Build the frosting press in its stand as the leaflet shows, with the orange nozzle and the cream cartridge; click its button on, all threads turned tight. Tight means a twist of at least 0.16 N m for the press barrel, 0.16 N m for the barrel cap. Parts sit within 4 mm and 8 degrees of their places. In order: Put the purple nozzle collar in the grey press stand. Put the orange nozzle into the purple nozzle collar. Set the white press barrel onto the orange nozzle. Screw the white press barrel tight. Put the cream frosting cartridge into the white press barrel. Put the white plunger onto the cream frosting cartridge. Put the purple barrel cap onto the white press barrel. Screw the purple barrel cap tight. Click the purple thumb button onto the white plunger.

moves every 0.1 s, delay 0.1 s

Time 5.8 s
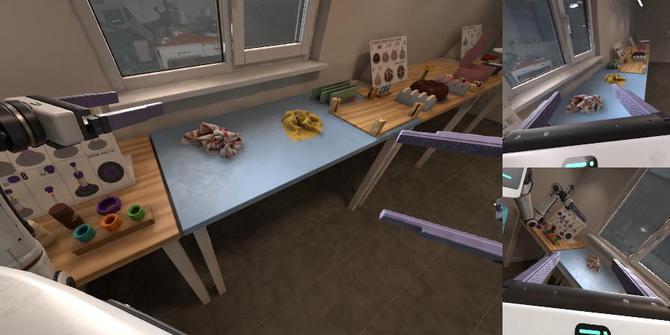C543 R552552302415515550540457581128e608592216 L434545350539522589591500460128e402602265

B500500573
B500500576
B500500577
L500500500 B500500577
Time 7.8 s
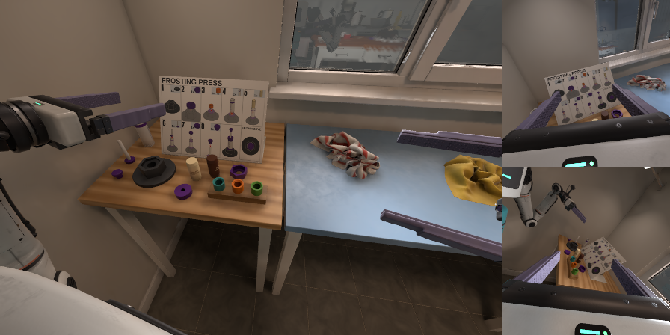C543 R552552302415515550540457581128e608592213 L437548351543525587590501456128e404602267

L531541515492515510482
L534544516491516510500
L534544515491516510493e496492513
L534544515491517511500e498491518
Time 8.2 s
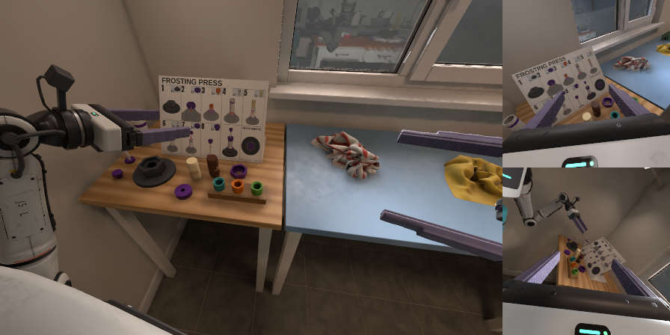C543 R552552302415515550540457581128e608592213 L451566358555542572577506437103e401600270

L534545515491517511493e500489522
L533544515491516510500e503489524
L532544514491516510492e508488528
L532544514492517511500e514488531
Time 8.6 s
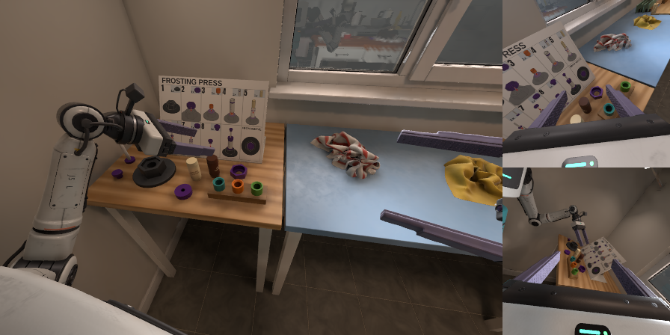C543 R552552302415515550540457581128e608592213 L465586364563560549558507419088e403595281

L531543515492517511494e519488532
L529540514492515510500e523488531
L526535512493513508500e525488528
L520526509495510506500e522490521
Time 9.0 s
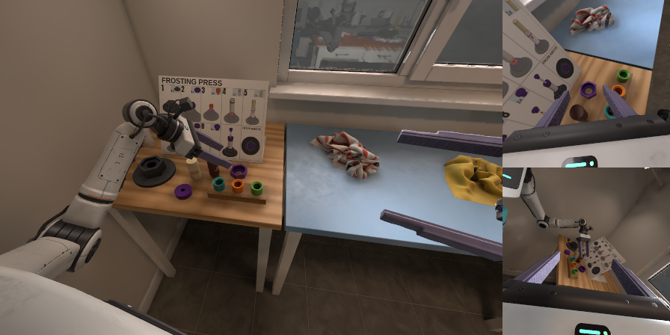C543 R552552302415515550540457581128e608592213 L478604370562575525535503406082e412589294

L513516506497506504500
L506507503499503503500
L502502501500501501497
L500500500500500500497
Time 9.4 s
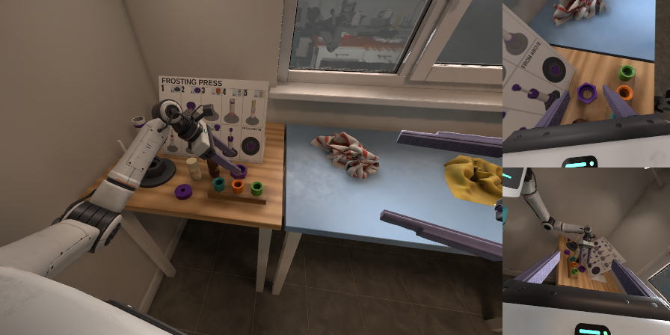C543 R552552302415515550540457581128e608592213 L483611373559579517527500404082e416587298

L499500500500500500497
hold
hold
hold
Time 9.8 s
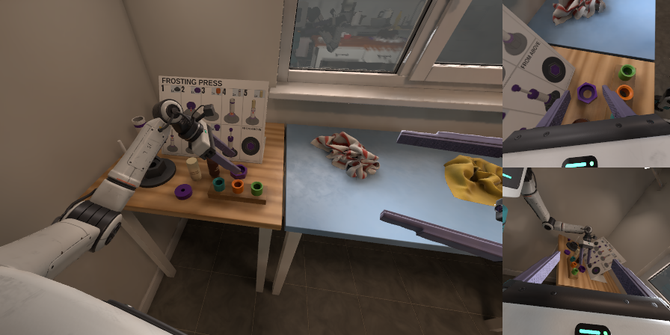C543 R552552302415515550540457581128e608592213 L483611373559579517527500404079e416587298

L504507501
L508515502500499500494
L509518502
L508516502500500499494
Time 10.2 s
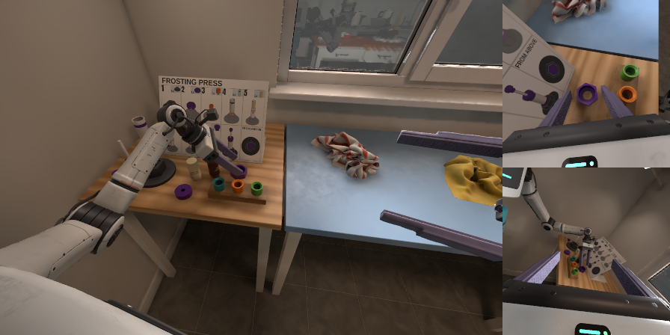C543 R552552302415515550540457581128e608592213 L485616373559579517528500404073e418589297

L506513501
L505510501
hold
hold
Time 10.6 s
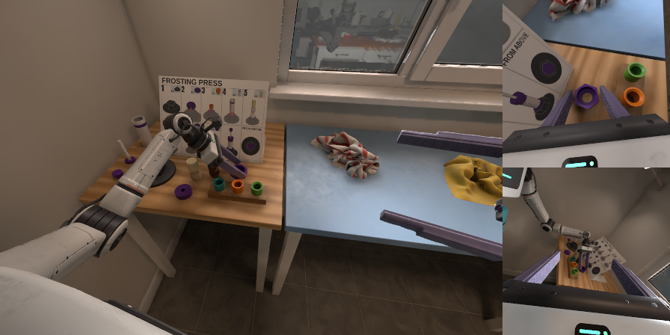C543 R552552302415515550540457581128e608592213 L488620374560578517527500404067e419590297

L500500500
L500500500500500500494
hold
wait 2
L500500500500500500494
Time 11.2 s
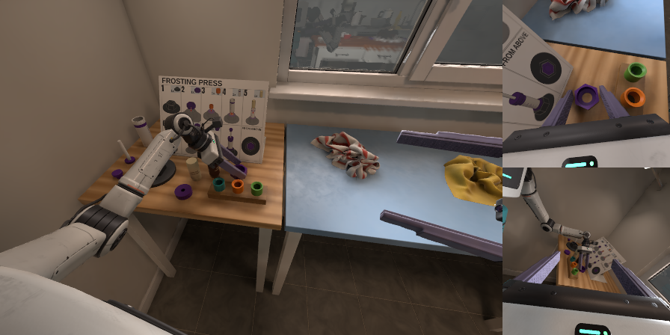C543 R552552302415515550540457581128e608592213 L488620374560578517527500404061e419590297

hold
L500500500500500500494
hold
L500500500500500500494
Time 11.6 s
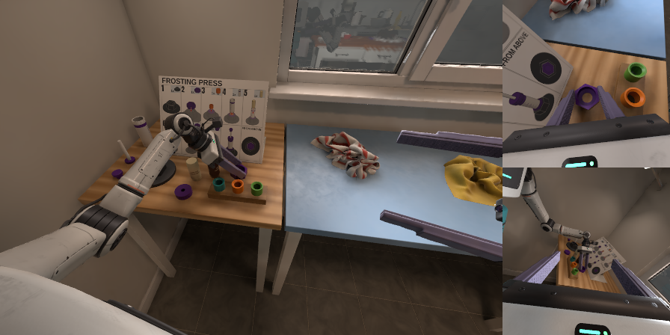C543 R552552302415515550540457581128e608592213 L488620374560578517527500404055e419590297

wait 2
L496491505500497500500
L490482512500494500500
L481476523500489501500e499490509
L473475531500484500500e498489510
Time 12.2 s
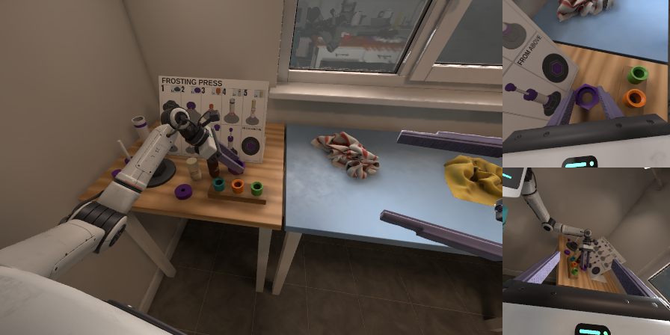C543 R552552302415515550540457581128e608592213 L483613379557579522536500407055e418587299

L466476532500482500500e493488508
L459479528500481500500e488490504
L452485521500480500500e483495497
L448490514501479500500e479500490
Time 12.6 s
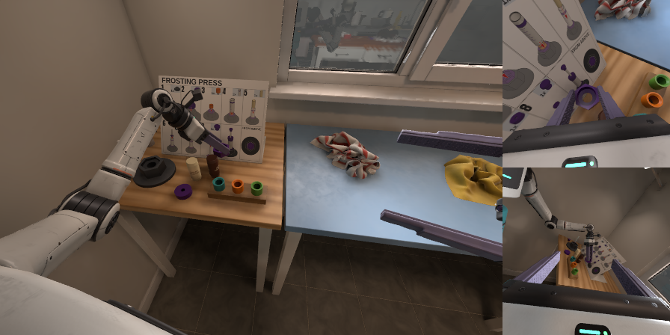C543 R552552302415515550540457581128e608592213 L465604391549579537561499421055e413583301

L447495508501480501500e477503486
L446498504500481501500e477503485
L445500501500480500500e478503483
L445500498500480500500e479503481
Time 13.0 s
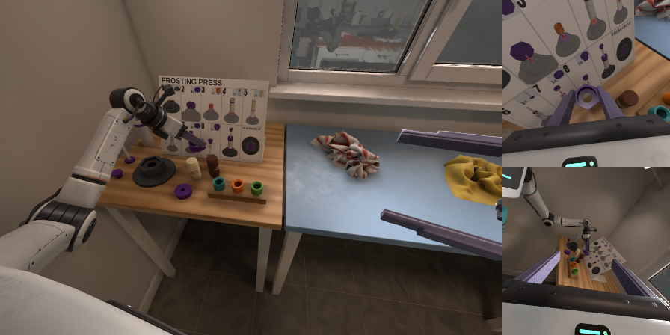C543 R552552302415515550540457581128e608592213 L441603393535579551582500443055e403584293

L446500492500480500500e479504479
L448500486500481500500e480505477
L453500478500482501500e481507473
L458500472499482501500e483508471
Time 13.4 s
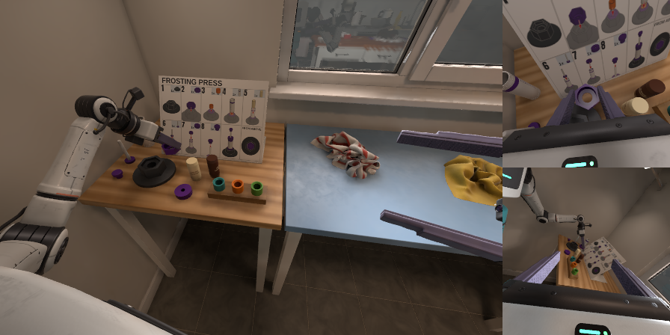C543 R552552302415515550540457581128e608592213 L419603387519578559595500469055e395587282

L466501472499485500500e488508473
L475502476499488500500
L485506485499493500500
L494509493499497500500
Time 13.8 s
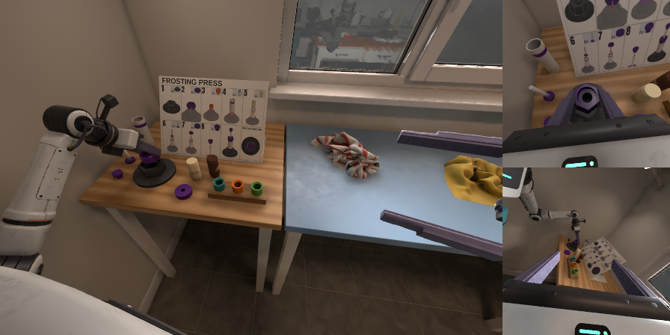C543 R552552302415515550540457581128e608592213 L407604377508579561599500487055e391590272

L498507498
hold
hold
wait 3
L501500500
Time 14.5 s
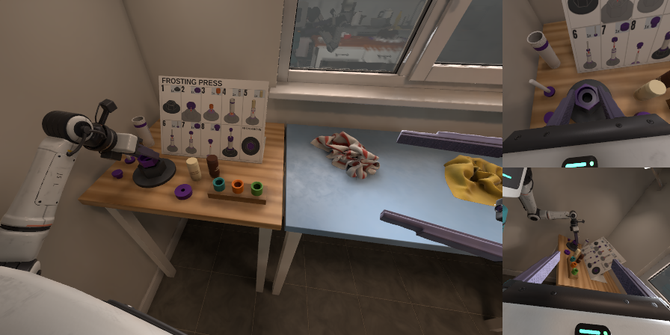C543 R552552302415515550540457581128e608592213 L407605376508579561599500488055e391591271

hold
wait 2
L500501500501500500500
L500503501
L500505501
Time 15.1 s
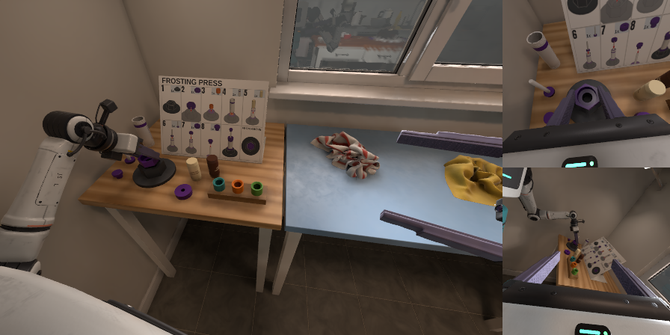C543 R552552302415515550540457581128e608592213 L407606376508578562599500488055e391592271

L501506501
L501506500
L500506500
L500506500
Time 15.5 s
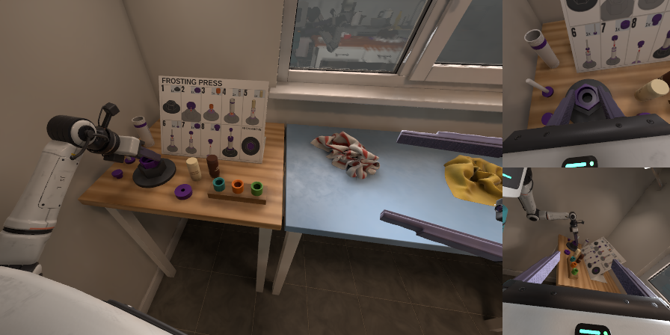C543 R552552302415515550540457581128e608592213 L407608376508578562599500488055e392592270

L500505500
L500503500
hold
hold
